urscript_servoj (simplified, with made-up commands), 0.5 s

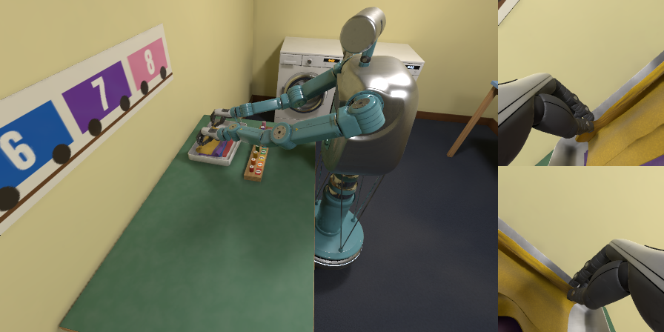R joints 57 3 -40 41 -28 -26 65, 761 -134 50, 54 0 -84, 84 -2 54, 0, tips 15 35 125, 21 49 125, 4 51 125. L joints 64 -5 -58 29 -30 -28 83, 759 61 53, 54 -1 -84, -84 2 -54, 0, tips 15 -39 125, 23 -50 126, 5 -49 126. Torso joints 288. Base. Camera 285 1032 818, 17 -73 -66, -97 -23 1
right: servoj([0.9865, 0.0509, -0.6998, 0.7122, -0.4900, -0.4557, 1.1428])
right: rq_move(255)
right: set_thumb([0.015, 0.035, 0.125])
right: set_index([0.021, 0.049, 0.125])
right: set_middle([0.004, 0.051, 0.125])
left: servoj([1.1189, -0.0805, -1.0058, 0.5046, -0.5189, -0.4838, 1.4465])
left: rq_move(255)
left: set_thumb([0.015, -0.039, 0.125])
left: set_index([0.023, -0.050, 0.126])
left: set_middle([0.005, -0.049, 0.126])
set_torso([0.288])
set_base([0.000, 0.000, 0.0000])

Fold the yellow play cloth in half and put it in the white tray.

right: servoj([0.9896, 0.0299, -0.6858, 0.6548, -0.5780, -0.4186, 1.2119])
right: set_thumb([0.016, 0.051, 0.120])
right: set_index([0.020, 0.041, 0.122])
right: set_middle([0.004, 0.047, 0.123])
left: servoj([1.1582, -0.1126, -1.1354, 0.3887, -0.5350, -0.4450, 1.6078])
left: set_thumb([0.017, -0.057, 0.119])
left: set_index([0.020, -0.039, 0.120])
left: set_middle([0.005, -0.045, 0.123])
set_base([0.000, 0.000, 0.0001])
